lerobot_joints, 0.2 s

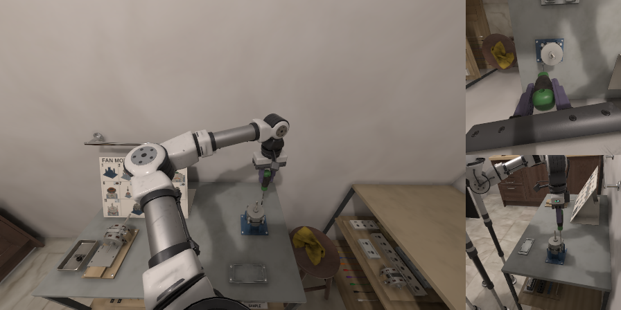R joints -23 104 83 104 75 93 -79, 654 -249 274, 0 0 -100, 6 100 0, 31. Torso joints 658. Base. Camera 255 -20 706, 79 -19 -58, -23 -97 0
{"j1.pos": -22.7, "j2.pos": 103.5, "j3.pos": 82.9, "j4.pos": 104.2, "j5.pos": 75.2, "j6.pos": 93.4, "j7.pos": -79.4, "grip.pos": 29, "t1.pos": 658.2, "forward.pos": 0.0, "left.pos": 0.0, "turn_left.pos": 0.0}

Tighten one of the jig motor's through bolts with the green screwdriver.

{"j1.pos": -23.0, "j2.pos": 106.5, "j3.pos": 85.1, "j4.pos": 104.4, "j5.pos": 72.8, "j6.pos": 90.6, "j7.pos": -108.9, "grip.pos": 20, "t1.pos": 658.4, "forward.pos": 0.0, "left.pos": 0.0, "turn_left.pos": 0.0}
